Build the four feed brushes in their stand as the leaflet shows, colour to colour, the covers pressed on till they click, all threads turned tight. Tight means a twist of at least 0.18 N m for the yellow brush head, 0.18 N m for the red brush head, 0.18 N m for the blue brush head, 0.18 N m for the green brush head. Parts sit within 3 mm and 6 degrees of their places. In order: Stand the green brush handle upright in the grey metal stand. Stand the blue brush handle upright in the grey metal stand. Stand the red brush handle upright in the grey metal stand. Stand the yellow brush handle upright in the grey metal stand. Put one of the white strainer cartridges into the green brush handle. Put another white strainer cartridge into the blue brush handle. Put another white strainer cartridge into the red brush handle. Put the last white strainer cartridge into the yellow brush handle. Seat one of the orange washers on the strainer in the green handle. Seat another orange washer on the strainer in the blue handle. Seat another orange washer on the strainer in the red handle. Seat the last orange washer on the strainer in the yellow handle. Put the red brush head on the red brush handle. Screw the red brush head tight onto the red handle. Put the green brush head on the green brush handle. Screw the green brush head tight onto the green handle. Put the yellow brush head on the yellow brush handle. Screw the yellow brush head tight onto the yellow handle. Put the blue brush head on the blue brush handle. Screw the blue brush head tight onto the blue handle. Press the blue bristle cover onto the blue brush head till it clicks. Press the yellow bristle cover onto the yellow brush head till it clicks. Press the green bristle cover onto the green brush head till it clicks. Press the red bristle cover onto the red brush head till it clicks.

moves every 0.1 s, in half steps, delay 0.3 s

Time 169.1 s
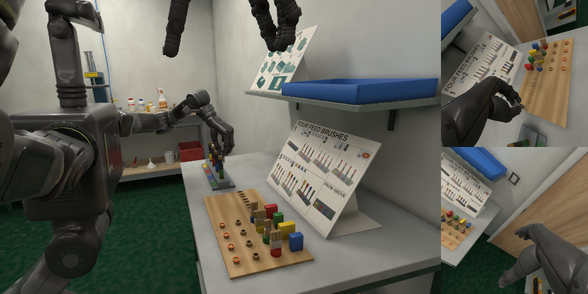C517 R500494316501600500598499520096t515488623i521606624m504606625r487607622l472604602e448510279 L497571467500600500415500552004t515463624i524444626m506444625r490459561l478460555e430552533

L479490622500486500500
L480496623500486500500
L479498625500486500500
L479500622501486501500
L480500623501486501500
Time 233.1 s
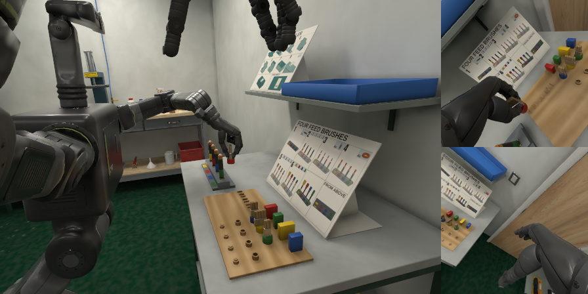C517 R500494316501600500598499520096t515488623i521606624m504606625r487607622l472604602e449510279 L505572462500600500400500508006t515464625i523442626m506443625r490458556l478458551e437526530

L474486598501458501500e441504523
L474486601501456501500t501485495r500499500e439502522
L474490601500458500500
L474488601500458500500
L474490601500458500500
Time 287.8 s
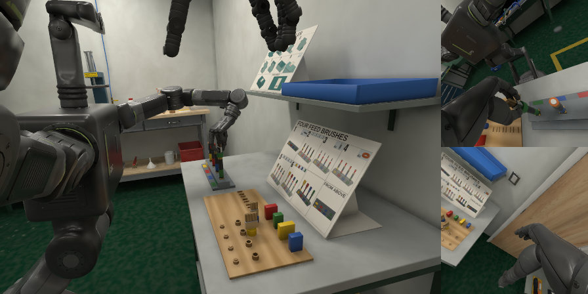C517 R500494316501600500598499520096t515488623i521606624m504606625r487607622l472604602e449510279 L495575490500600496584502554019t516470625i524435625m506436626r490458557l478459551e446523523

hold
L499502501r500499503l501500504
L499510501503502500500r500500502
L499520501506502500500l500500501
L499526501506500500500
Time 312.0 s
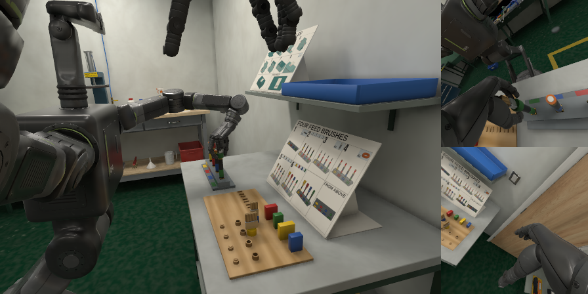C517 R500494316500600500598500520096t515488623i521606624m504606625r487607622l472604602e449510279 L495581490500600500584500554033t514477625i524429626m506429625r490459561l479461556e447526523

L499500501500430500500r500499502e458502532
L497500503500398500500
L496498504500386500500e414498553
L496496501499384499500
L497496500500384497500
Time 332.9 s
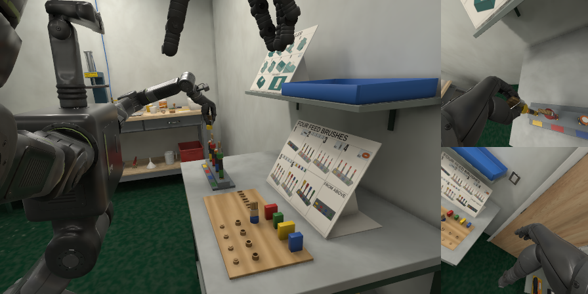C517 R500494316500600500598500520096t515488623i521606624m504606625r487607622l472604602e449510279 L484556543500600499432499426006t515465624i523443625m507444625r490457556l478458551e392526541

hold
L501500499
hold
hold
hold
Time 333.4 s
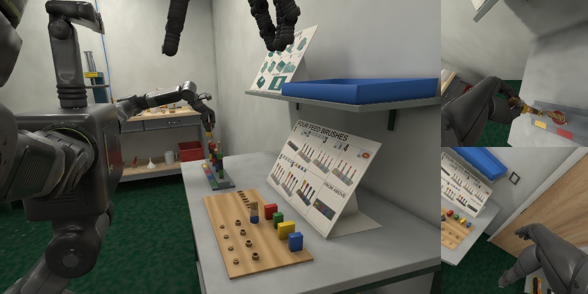C517 R500494316500600500598500520096t515488623i521606624m504606625r487607622l472604602e449510279 L482566549499600500438500421006t515465624i523443625m507444625r490457556l478458551e390530541

hold
L504500499
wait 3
L496508499501502490500
L491516497503502483500
L486524497504504479500
L487522499507504479500
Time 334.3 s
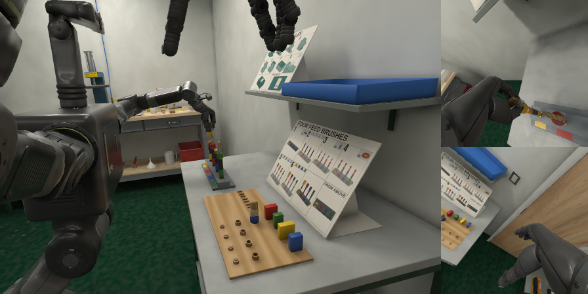C517 R500494316500600500598500520096t515488623i521606624m504606625r487607622l472604602e449510279 L483566548499600500438500421006t515465624i523443625m507444625r490457556l478458551e390529541

L489524500507504479500
L490522499505504480500
L493516499
L499510499500502494500
L504504499
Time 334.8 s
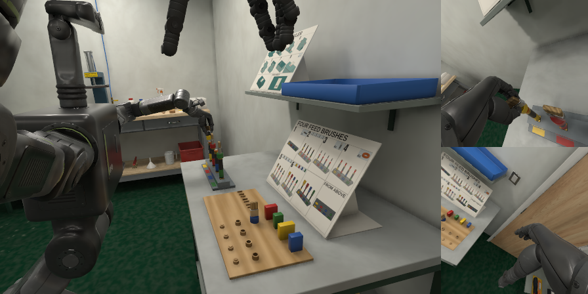C517 R500494316500600500598500520096t515488623i521606624m504606625r487607622l472604602e449510279 L481571548515599504437513424006t515465624i523443625m507444625r490457556l478458551e380538540

L507504501499500501500i499506498
L511502503497500511500
L514502503496500521500
L514502503496500530500
L513504501496500530500
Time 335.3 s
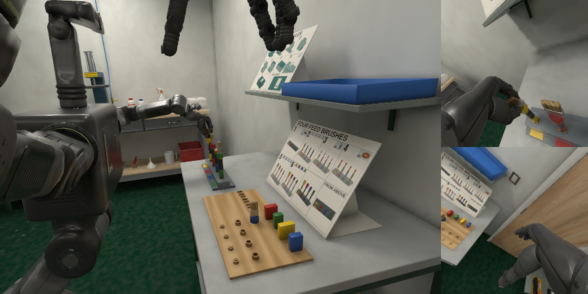C517 R500494316500600500598500520096t515488623i521606624m504606625r487607622l472604602e449510279 L481573548521598505437517425006t515465624i523443625m507444625r490457556l478458551e377541539

L508504500496500518500
L503504500
hold
L499500501501500501500
hold
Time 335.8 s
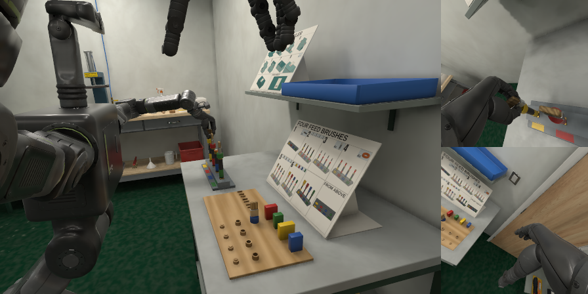C517 R500494316500600500598500520096t515488623i521606624m504606625r487607622l472604602e449510279 L483575548502600501435502424006t515465624i523443625m507444625r490457556l478458551e387533541

hold
hold
L501500499500540500500
L501500499499582501500
L500500500499604499500
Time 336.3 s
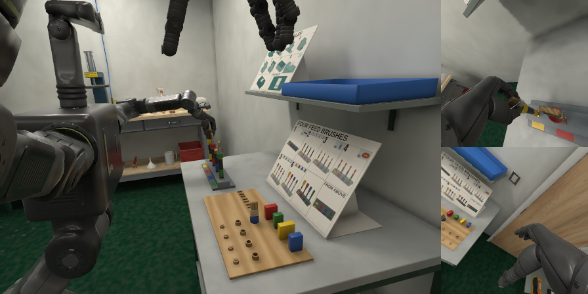C517 R500494316500600500598500520096t515488623i521606624m504606625r487607622l472604602e449510279 L483575549501600501435501424006t515465624i523443625m507444625r490457556l478458551e388533541

L500500500499602499500
L500500500499600499500
L500500500499600499500
L501500499499598499500
L500500500501600499500
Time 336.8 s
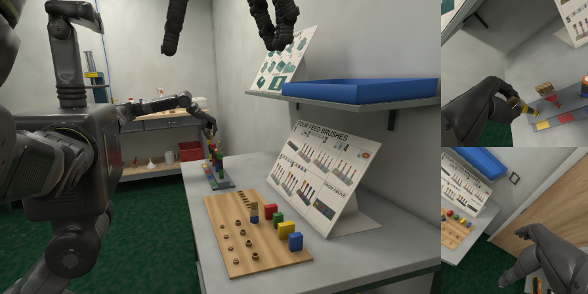C517 R500494316500600500598500520096t515488623i521606624m504606625r487607622l472604602e449510279 L483575548500600500404501473006t516465624i523443625m507444625r490457556l478458551e382537540

L500500500500606500500
L500500500500614500500
L501500499499618499500
L501500499499620499500e627466482
L501500499500622500500
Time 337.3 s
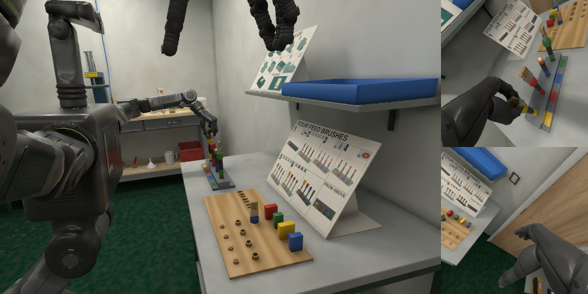C517 R500494316500600500598500520096t515488623i521606624m504606625r487607622l472604602e449510279 L482575548500600500416501554006t516465624i523443625m507444625r490457556l478458551e391532542

L500498500501624501500
L499500499501622501500t499488496m499505498e621484456
L499498499500594500500t500494498i500503499m500502499
L497498500501550501500t500501500i500499500m501500500
Lm500499500
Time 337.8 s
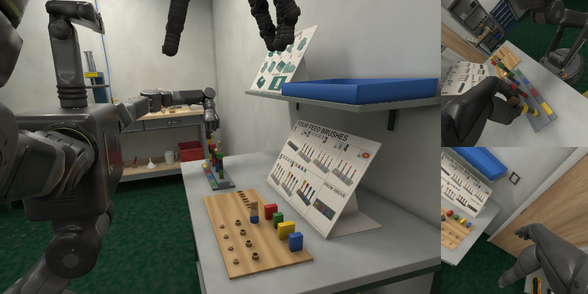C517 R500494316500600500598500520096t515488623i521606624m504606625r487607622l472604602e449510279 L482575548500600498501501600006t516465624i523443625m507444625r490457556l478458551e420525537

Lt500501500i500499500m500498500
L499498501t500502500i500498500m500497500
Lt500503500i500497500m500496500
Lt499509500i500490500m500489500r500501502l500500502
Lt499512500i500488500m500486500r500502506l501502505
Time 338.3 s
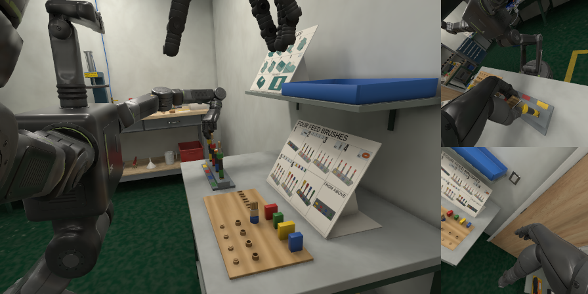C517 R500494316500600500598500520096t515488623i521606624m504606625r487607622l472604602e449510279 L482575548499600498543502590010t516467624i523441625m507443625r490457556l478458551e431524533

Lt499509500r500501505l501503504
Li500495500l501502504
Lr501502503l500500503
Lr500502504
L500504500r500501503l500500502
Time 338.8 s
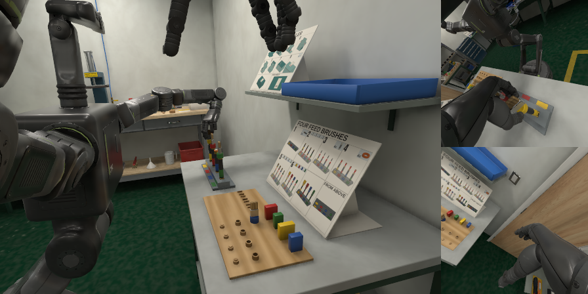C517 R500494316500600500598500520096t515488623i521606624m504606625r487607622l472604602e449510279 L482575548499600499542502591035t515478624i523429625m507428625r490459561l478460555e432524533

L500516500m499500500
L500524500501500499500r500499501
L500526500r500499501
L500518500501472499500l501500501e480500512
L499510501503430500500
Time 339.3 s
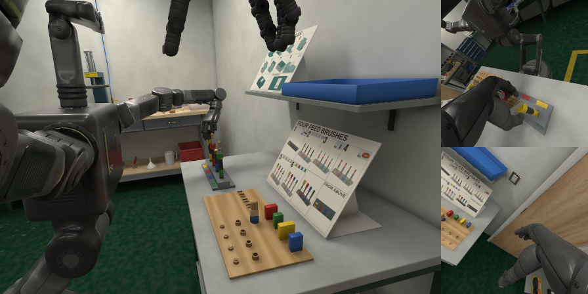C517 R500494316500600500598500520096t515488623i521606624m504606625r487607622l472604602e449510279 L482576548499600499542501591038t515480624i523427625m507427625r490461565l478461559e432524532

L497502500501396499500
L497498500500382500500
L497496500499378499500
L497494500499380499500
L499496499500382497500
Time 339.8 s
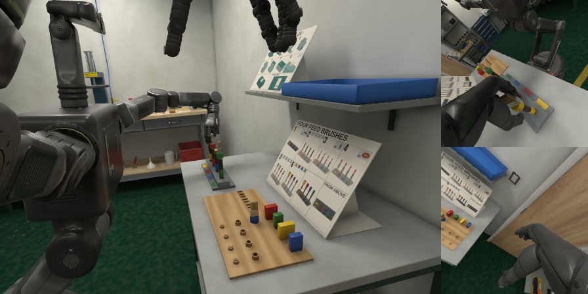C517 R500494316500600500598500520096t515488623i521606624m504606625r487607622l472604602e449510279 L483581548499600501506499600038t515480624i523427625m506427625r490460566l479461560e422525537

L500496497500384497500
L501496499500388497500
L501496499500394497500
L501498499501398499500
L501498499501404499500
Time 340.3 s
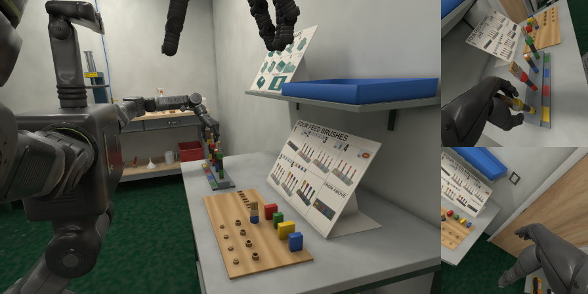C517 R500494316500600500598500520096t515488623i521606624m504606625r487607622l472604602e449510279 L482581549499600500420499559038t515480624i523427625m506427625r490460566l479461560e393532542

L501498499500404500500
L503498500499402499500
L503498500500400500500
L503498500500394500500
Re500502500 L503498500501388501500e569462506
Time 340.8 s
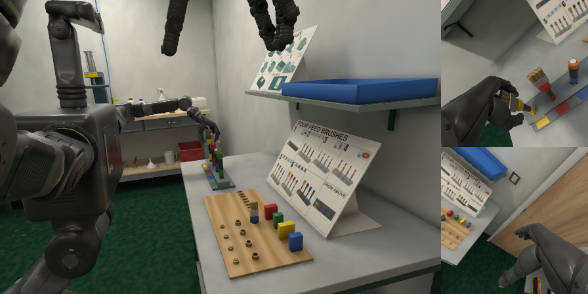C517 R500494316500600500598500520096t515488623i521606624m504606625r487607622l472604602e449510279 L482581548499600500402499479038t515480624i523427625m506427625r490460566l479461560e381537540

L503498500501384501500
L501496501501380501500
L500500500501382501500
L500502500500382503500e612456480
L500500500500382503500
